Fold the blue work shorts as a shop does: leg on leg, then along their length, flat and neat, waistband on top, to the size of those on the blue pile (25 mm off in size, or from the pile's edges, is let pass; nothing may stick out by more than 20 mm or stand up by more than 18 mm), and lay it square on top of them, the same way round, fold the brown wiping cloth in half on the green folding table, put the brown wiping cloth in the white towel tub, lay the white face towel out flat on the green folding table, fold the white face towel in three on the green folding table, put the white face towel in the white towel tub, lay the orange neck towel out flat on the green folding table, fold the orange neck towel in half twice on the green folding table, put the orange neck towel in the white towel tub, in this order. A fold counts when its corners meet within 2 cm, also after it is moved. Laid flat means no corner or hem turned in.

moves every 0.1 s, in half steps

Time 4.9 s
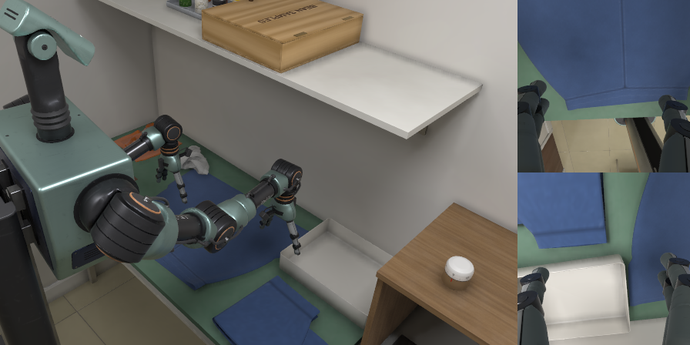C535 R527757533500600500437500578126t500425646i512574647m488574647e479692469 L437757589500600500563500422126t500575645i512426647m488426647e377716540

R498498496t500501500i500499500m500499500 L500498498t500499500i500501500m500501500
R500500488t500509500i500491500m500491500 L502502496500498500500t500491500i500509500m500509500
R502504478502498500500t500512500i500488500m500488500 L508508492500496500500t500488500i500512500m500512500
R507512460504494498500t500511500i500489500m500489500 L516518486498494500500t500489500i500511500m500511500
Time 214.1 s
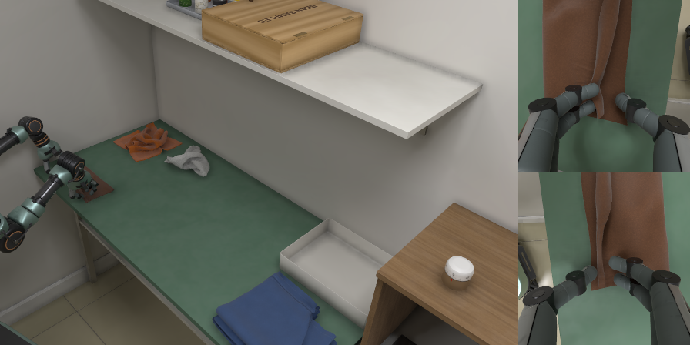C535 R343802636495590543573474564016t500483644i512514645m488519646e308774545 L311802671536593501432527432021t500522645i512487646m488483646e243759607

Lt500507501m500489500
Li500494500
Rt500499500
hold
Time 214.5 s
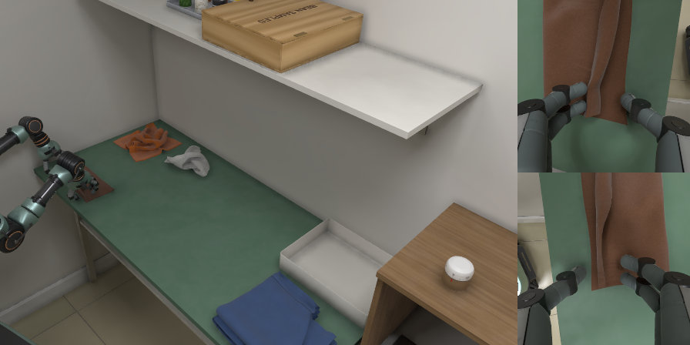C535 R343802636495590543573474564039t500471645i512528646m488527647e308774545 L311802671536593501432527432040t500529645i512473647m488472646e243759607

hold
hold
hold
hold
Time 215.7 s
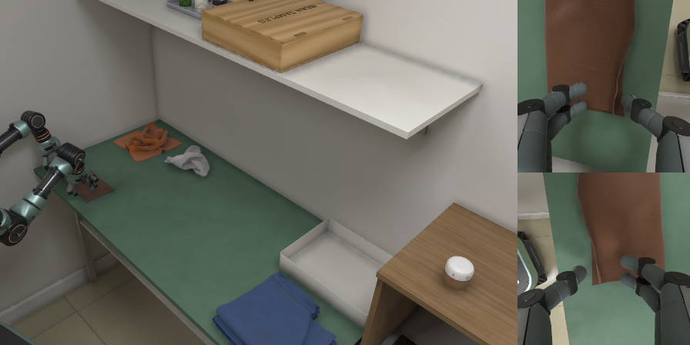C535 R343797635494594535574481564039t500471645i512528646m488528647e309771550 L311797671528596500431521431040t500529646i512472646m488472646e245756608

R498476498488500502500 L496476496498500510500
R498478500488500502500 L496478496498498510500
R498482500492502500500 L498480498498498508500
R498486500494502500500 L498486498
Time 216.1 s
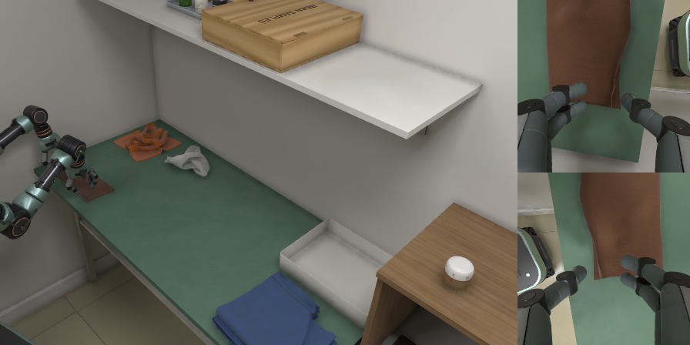C535 R343793635493596528574486565039t500471645i512528646m488528647e310768555 L310793670522597499430515430040t500529646i512472646m488472646e248753610

R498490498 L498490496498500504500
R498494498498500500500
hold
hold
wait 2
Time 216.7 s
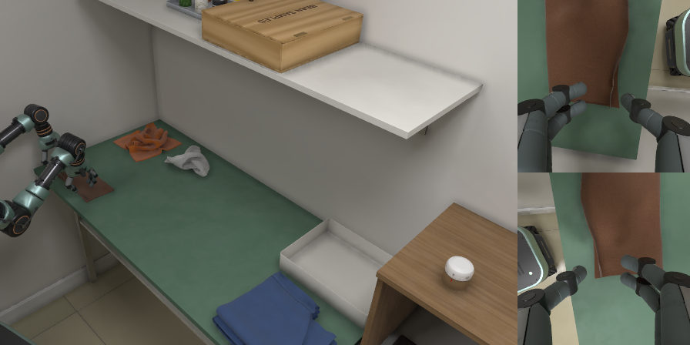C535 R343792635493596526575487565039t500471645i512528646m488528647e310767556 L310792670521598498430513430040t500529646i512472646m488472646e249752610

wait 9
R500500498498500502500
R500502498494500502500 L498500498500500504500
R500502498492498502500 L498504498498500508500
R498504500490498504500 L496508498498502508500
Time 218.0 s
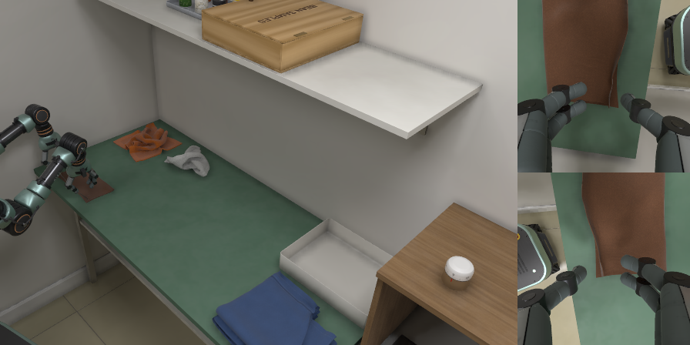C535 R343793635492597522575491566039t500471645i512528646m488528647e312766557 L310793670518598498430511430040t500529646i512472646m488472646e249750611

R500508500486498506500 L496510498498502510500
R500510498484498506500 L496510498496500512500
R500508498484498504500 L496510498496500512500
R500508498486498504500 L494510498498502512500
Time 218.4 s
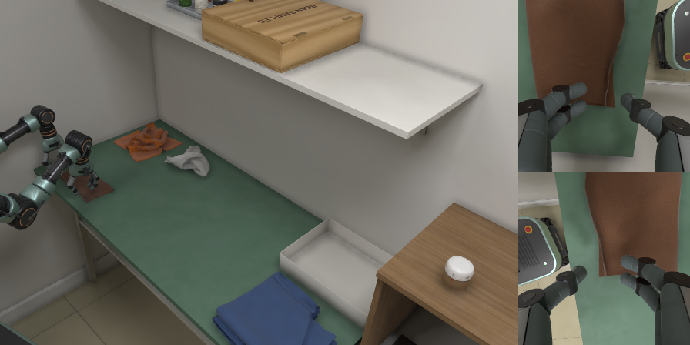C535 R343795635488598513574500567039t500471645i512528646m488528647e315763561 L309795670510599495429504430040t500529646i512472646m488472646e251747613

R498508498486496506500 L494510498498502512500
R498508496486496506500 L496510498496500512500
R500508496486498506500 L496508498496500512500
R500508498488500504500 L494506498498502510500
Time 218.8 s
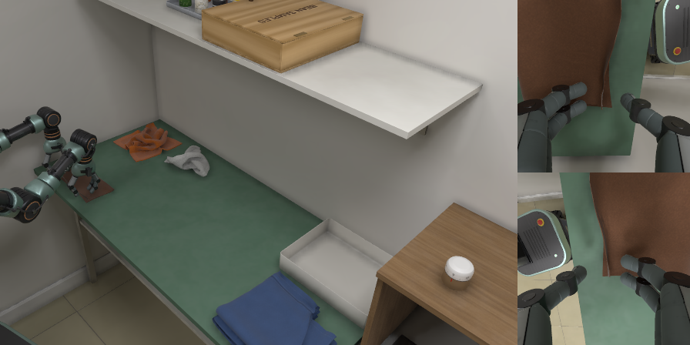C535 R343798634484599501572511569039t500471645i512528646m488528647e318759565 L308798670501600492428496431040t500529646i512472646m488472646e253741617

R500504498490500502500 L496506496498502506500
R498502498494498502500 L496502496500500504500
R496500498 L494500496
R496502496 L494500494
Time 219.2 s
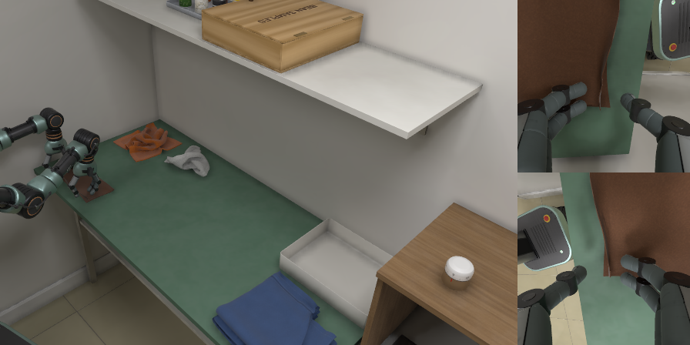C535 R343799634482598495571517568039t500471645i512528646m488528647e319757567 L308800670496600492428491431040t500529645i512472646m488472646e254739617

R494502494500500500500 L494502494
R494502494 L492504494
R492502494 L490504492
R490504492 L488502492
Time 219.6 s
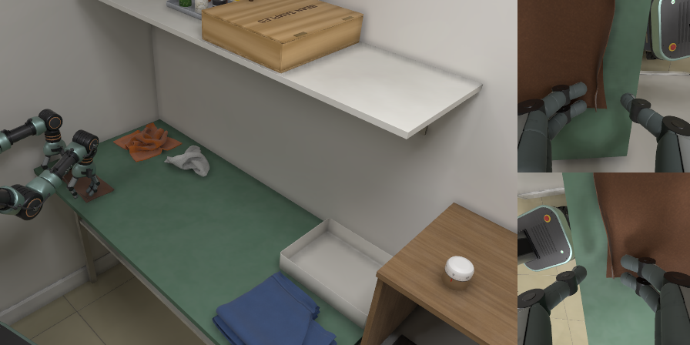C535 R342800633482598495571517568039t500471645i512528646m488528647e318758566 L307801669496600492428491431040t500529646i512472646m488472646e253742616

R490502490 L488500490
R490500490 L488500490
R488500490 L490500490
R488500492 L490500490
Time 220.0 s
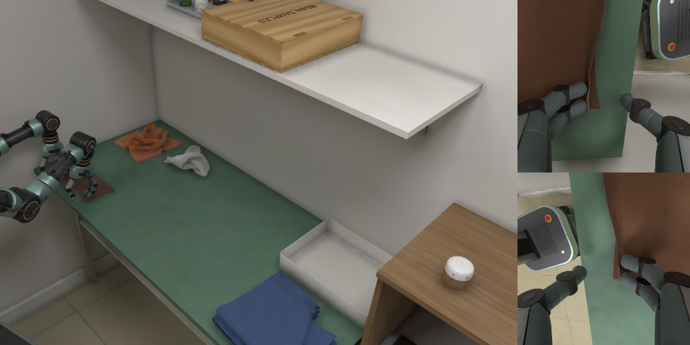C535 R340801631482598495571517568039t500471645i512528646m488528647e316760564 L304801667496600492428492431040t500529646i512472646m488472646e252746614

R490500492 L488500490
R492502494 L490500492
R492504494 L494504494
R494504494 L496506496
